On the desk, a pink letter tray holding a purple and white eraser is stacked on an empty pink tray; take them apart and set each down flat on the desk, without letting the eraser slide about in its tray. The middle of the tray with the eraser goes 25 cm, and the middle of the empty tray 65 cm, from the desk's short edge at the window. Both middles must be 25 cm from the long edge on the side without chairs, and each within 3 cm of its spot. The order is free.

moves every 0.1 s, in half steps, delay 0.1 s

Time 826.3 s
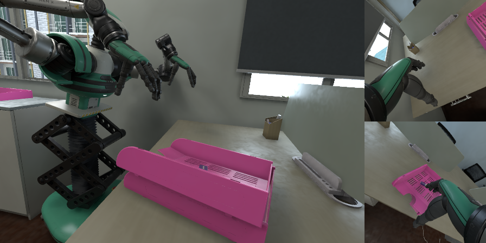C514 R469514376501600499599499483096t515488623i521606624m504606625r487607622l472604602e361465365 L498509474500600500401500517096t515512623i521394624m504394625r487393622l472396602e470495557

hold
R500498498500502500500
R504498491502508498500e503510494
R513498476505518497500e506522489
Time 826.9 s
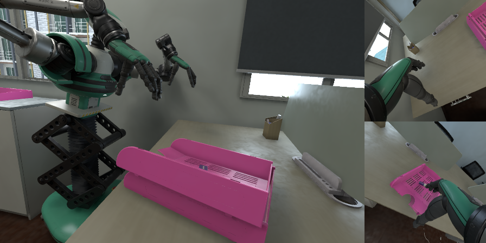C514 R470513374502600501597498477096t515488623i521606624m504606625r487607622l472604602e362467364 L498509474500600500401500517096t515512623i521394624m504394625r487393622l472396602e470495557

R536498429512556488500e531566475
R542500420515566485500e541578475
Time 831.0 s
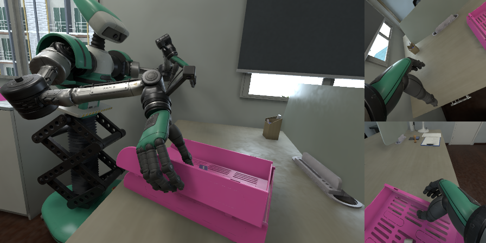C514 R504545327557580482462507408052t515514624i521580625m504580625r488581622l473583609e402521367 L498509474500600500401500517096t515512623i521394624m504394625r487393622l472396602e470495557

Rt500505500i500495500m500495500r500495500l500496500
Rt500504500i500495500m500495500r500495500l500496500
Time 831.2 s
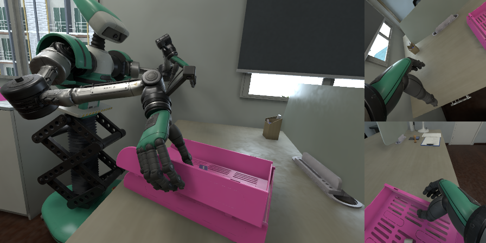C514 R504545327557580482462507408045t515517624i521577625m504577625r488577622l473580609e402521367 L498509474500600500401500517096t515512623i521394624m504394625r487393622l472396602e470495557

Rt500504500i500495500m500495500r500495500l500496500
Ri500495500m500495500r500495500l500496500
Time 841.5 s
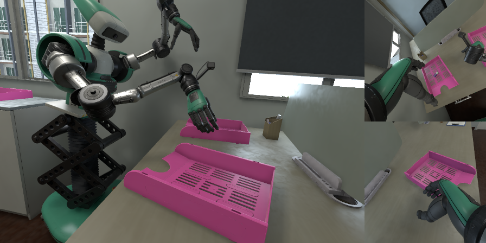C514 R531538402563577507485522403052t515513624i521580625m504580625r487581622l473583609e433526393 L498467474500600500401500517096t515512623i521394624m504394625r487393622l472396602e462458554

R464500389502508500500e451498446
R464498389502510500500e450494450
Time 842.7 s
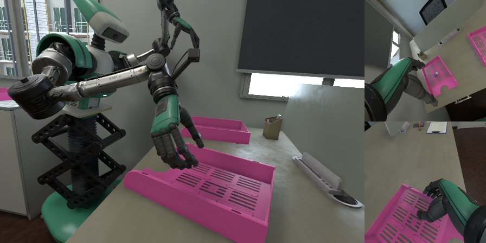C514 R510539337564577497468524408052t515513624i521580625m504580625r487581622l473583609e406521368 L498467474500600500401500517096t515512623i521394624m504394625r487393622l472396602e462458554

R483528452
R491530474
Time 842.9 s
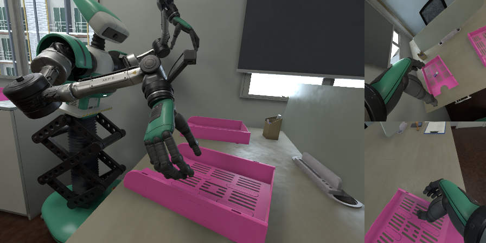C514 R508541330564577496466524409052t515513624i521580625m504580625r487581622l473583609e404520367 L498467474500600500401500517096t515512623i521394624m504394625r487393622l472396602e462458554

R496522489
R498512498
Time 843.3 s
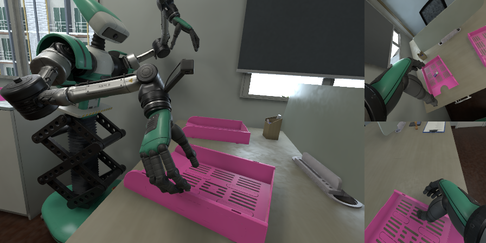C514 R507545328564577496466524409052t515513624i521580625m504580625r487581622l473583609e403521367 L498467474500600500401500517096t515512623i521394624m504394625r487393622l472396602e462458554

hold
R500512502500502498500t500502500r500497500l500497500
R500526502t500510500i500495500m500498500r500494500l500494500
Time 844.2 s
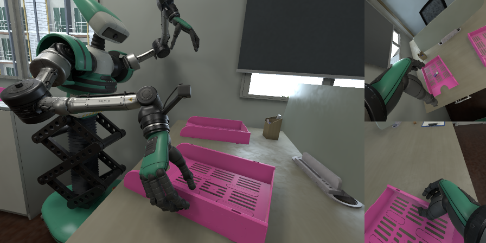C514 R507558328564576496465524409032t515523624i521571625m504568625r487570622l473572609e401524368 L498467474500600500401500517096t515512623i521394624m504394625r487393622l472396602e462458554

R498518502t500503500i500495500r500496500l499496500
Rt500502500i500498500m500499500l500497500
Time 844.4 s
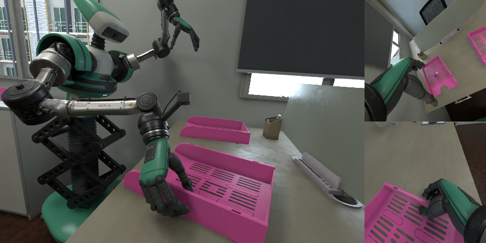C514 R507561328564577496465524409026t515526624i521568625m504567625r487568622l472570609e401525368 L498467474500600500401500517096t515512623i521394624m504394625r487393622l472396602e462458554

R500500500t501515496i500493498m500497499
Rt500501500i500498500m500498500r500497500l500498500
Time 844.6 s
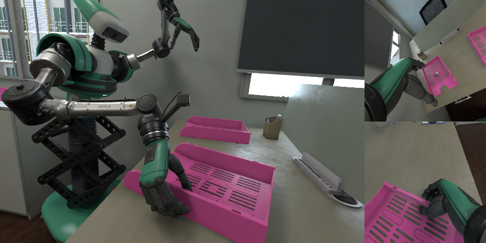C514 R507562328564577496465524409023t515528624i521566625m504566625r487566622l472568609e401525368 L498467474500600500401500517096t515512623i521394624m504394625r487393622l472396602e462458554

Rt500502500i500496500m500496500r500495500l500495500
Rt499493502m500496501r500494500
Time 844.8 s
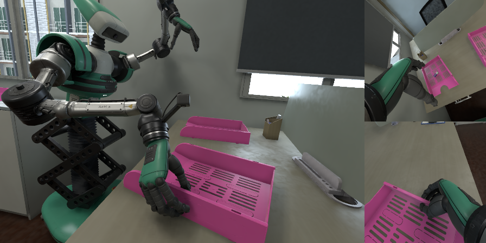C514 R507562329564577496465524409016t516533623i521563625m504564625r487564622l473567609e401525368 L498467474500600500401500517096t515512623i521394624m504394625r487393622l472396602e462458554

Ri500496500m500496500r500494500l500495500
Ri500496500m500495500r500494500l500495500
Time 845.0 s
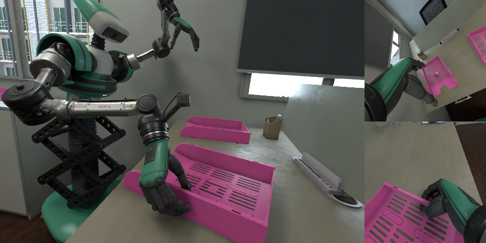C514 R507562328564577496465524409017t515530624i521562625m504561625r487560622l473563609e401525368 L498467474500600500401500517096t515512623i521394624m504394625r487393622l472396602e462458554

Ri500496500m500495500r500494500l500495500
Ri500496500m500495500r500497500l500495500
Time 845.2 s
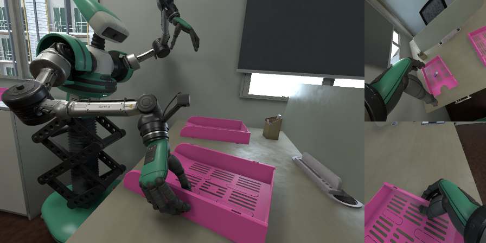C514 R507562328564577496465524409016t515528624i521559625m504558625r487557622l472560609e401525368 L498467474500600500401500517096t515512623i521394624m504394625r487393622l472396602e462458554

Ri500496500m500495500r500500499l500495500
Ri500496500m500495500l500495500
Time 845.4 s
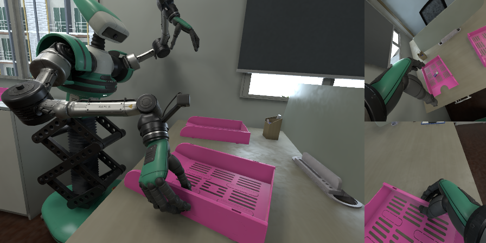C514 R507562328564577496465524409014t515527624i521557625m504556625r487555622l472557609e401525368 L498467474500600500401500517096t515512623i521394624m504394625r487393622l472396602e462458554

Ri500495500m500500499
Ri500495500m500501499
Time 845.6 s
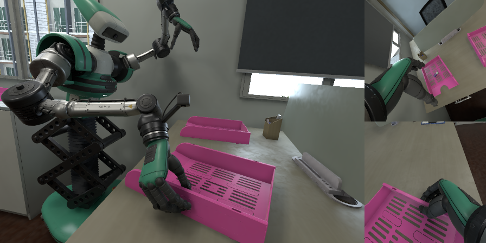C514 R507562328564577496465524409012t515527624i521555625m504553626r487556621l472554609e401525368 L498467474500600500401500517096t515512623i521394624m504394625r487393622l472396602e462458554

Rt501511498i500497499m500497499l500497500
Rt503526492i499490495m500492498r501498499l500497500
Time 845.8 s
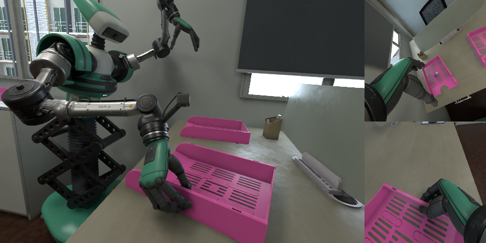C514 R507562328564577496465524409011t515528624i521552626m504554625r487556621l473553609e401525368 L498467474500600500401500517096t515512623i521394624m504394625r487393622l472396602e462458554

Rt505538483i499483490m501488495r501496499
R500496500t505539479i498480488m501487493r501496498
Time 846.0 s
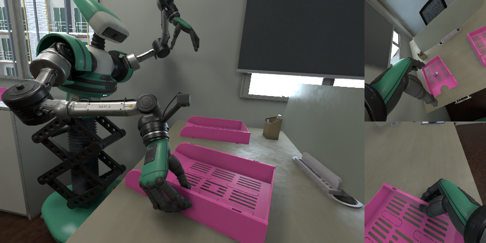C514 R507562328564577496465524409005t515532624i521552625m504553625r488556621l472551609e401525368 L498467474500600500401500517096t515512623i521394624m504394625r487393622l472396602e462458554

R500490500t505539480i499478489m501485493r500497499l500498500
R500480500m501484492
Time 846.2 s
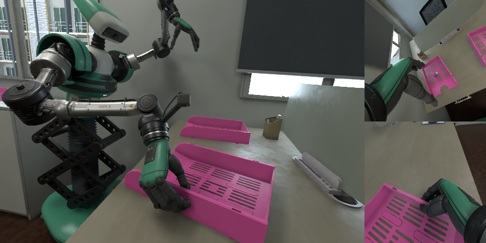C514 R507562328564577495465524409004t515534623i520552624m504553626r488553620l472550609e401525368 L498467474500600500401500517096t515512623i521394624m504394625r487393622l472396602e462458554

R500470500l501498499
R500464500r500498499l501497499
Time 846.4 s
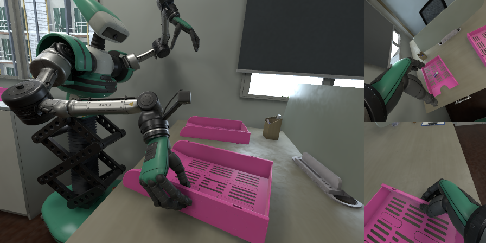C514 R507560328564577495465523409004t515533624i521551625m504552626r488553620l472550610e401525368 L498467474500600500401500517096t515512623i521394624m504394625r487393622l472396602e462458554

R500466502
R498474502502500498500
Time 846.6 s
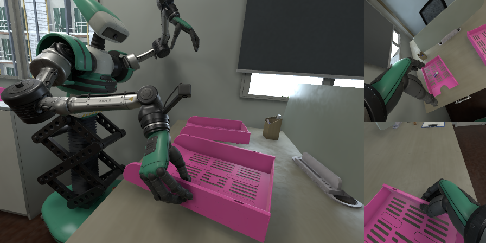C514 R507556328564577495465523409004t515533624i521551625m503552626r488553620l472549609e401524368 L498467474500600500401500517096t515512623i521394624m504394625r487393622l472396602e462458554

R498486500
hold
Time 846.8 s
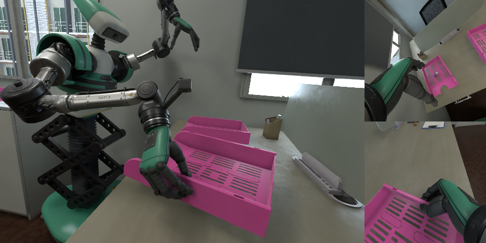C514 R507554329564577495465524409004t515533624i521551625m503552626r488552620l472549609e401523367 L498467474500600500401500517096t515512623i521394624m504394625r487393622l472396602e462458554

R500496500502500498500
hold
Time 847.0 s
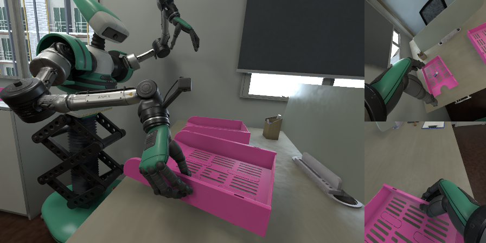C514 R507554328564577495465524409004t515533624i521551625m503552626r488552620l472549609e401523367 L498467474500600500401500517096t515512623i521394624m504394625r487393622l472396602e462458554

R502498502
R506500509500496498500
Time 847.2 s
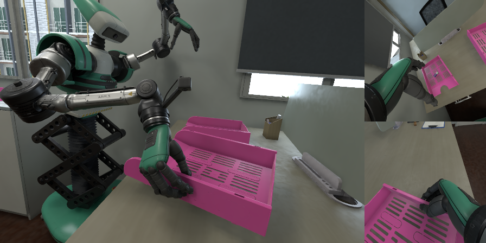C514 R507554328564576496465524409004t515533624i521551625m503552626r488552620l472549609e401523367 L498467474500600500401500517096t515512623i521394624m504394625r487393622l472396602e462458554

R517500519500492498500
R529500532500488498500
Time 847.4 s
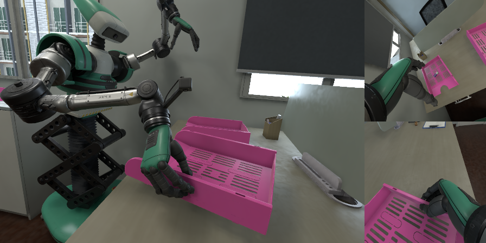C514 R508554330565576496467524409004t515533624i521551625m503552626r488552620l472549609e401523368 L498467474500600500401500517096t515512623i521394624m504394625r487393622l472396602e462458554

R541500542498484500500m503484491
R549504552498480500500
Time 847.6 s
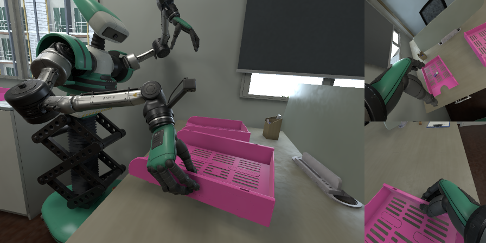C514 R511554333565576499471524407004t515533624i521551625m503552626r488552620l472549609e403524368 L498467474500600500401500517096t515512623i521394624m504394625r487393622l472396602e462458554

R554504559498478498500
R552502557498478498500
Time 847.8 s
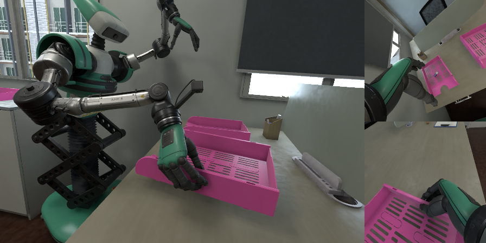C514 R517555339564576503478522405004t515533624i521551625m502552626r488552620l472549609e406525370 L498467474500600500401500517096t515512623i521394624m504394625r487393622l472396602e462458554

R547502554498480498500e530502516
R537502542498484500500m503484490r500500501l500499499e524500513
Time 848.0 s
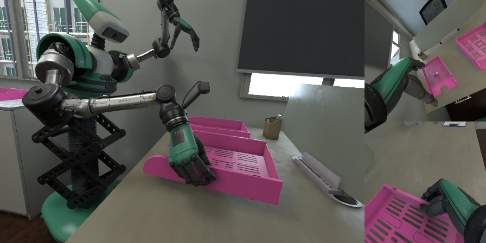C514 R522555345564576507486521403004t515533624i521551625m502552626r488552620l472549609e410526373 L498467474500600500401500517096t515512623i521394624m504394625r487393622l472396602e462458554

R529502532498486498500e519500510
R520506522500490498500e513504508
